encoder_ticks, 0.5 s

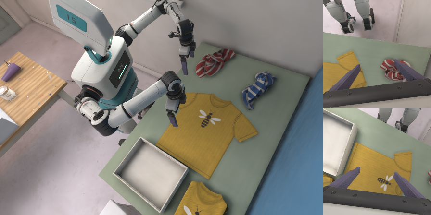R joints 118 25 -102 75 -65 97 -131, 515 -141 168, 0 0 -100, 0 100 0, 128. L joints 114 41 -98 95 109 -97 54, 467 200 133, 0 0 -100, 0 100 0, 128. Torso joints 206. Base. Camera 740 -538 1004, -33 41 -85, 92 33 -20
3394,2333,884,2906,1304,3147,558,128,3350,2511,935,3125,3290,947,2661,128,206,0,0,2048

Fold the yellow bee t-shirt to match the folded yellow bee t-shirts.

3395,2333,884,2907,1304,3148,559,128,3351,2513,936,3129,3289,947,2662,128,206,78,-10,1892
